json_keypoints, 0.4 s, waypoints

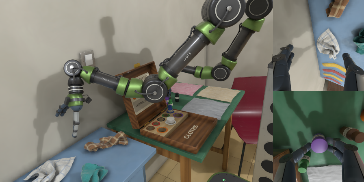R 554 -33 829, 0 0 -100, 18 -98 0, 35, tips 0 -25 145, 12 27 147, -12 27 147. L 532 686 973, 33 34 -88, -94 6 -33, 126, tips 0 75 145, 12 -74 147, -12 -74 147. Base. Camera -220 948 1357, 69 -63 -34, -70 -71 -10
{"right": {"points": [554.1, -32.8, 949.3, 548.8, -6.0, 829.2, 558.6, -60.2, 829.3], "thumb": [0.0, -25.3, 144.9], "index": [11.5, 27.2, 146.8], "middle": [-11.5, 26.7, 146.6]}, "left": {"points": [492.2, 644.7, 1078.1, 463.5, 690.5, 948.4, 601.0, 681.4, 997.1], "thumb": [0.0, 75.2, 145.4], "index": [11.5, -74.1, 146.5], "middle": [-11.5, -74.1, 146.5]}, "base": [0.0, 0.0, 0.000]}

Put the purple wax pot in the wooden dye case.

{"right": {"points": [543.8, -34.3, 993.3, 539.8, -14.6, 873.2, 547.0, -54.5, 873.3], "thumb": [0.0, -14.9, 142.1], "index": [11.5, 17.1, 144.7], "middle": [-11.5, 17.6, 144.6]}, "left": {"points": [492.0, 644.7, 1078.1, 463.4, 690.6, 948.4, 600.8, 681.4, 997.2]}}
